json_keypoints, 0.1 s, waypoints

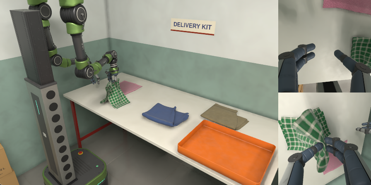R 436 -93 1002, 1 39 -92, 3 92 39, 2, tips 0 -11 144, 12 7 146, -12 9 146. L 463 174 908, 9 -19 -98, 4 -98 19, 45, tips 0 31 145, 12 -30 146, -12 -30 146. Base. Camera -662 -1437 1704, 66 61 -43, 67 -74 -2
{"right": {"points": [434.6, -140.2, 1112.0, 435.7, -103.4, 997.3, 436.4, -83.3, 1005.8], "thumb": [0.0, -11.1, 144.0], "index": [11.5, 7.2, 145.6], "middle": [-11.5, 8.8, 146.2]}, "left": {"points": [451.8, 196.4, 1025.0, 464.2, 142.3, 913.8, 461.5, 205.6, 901.5], "thumb": [0.0, 31.5, 145.1], "index": [11.5, -30.0, 146.5], "middle": [-11.5, -30.3, 146.4]}, "base": [0.0, 0.0, 0.000]}

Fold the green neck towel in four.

{"right": {"points": [434.9, -150.3, 1135.1, 435.7, -102.5, 1024.5, 436.4, -84.9, 1034.0], "thumb": [0.0, 12.9, 130.3], "index": [11.5, -11.8, 135.8], "middle": [-11.5, -12.2, 135.7]}, "left": {"points": [451.7, 196.9, 1025.5, 463.7, 142.7, 914.3, 461.7, 206.5, 902.0], "thumb": [0.0, 32.0, 145.1], "index": [11.5, -29.9, 146.6], "middle": [-11.5, -30.7, 146.1]}, "base": [0.3, 0.2, 0.000]}
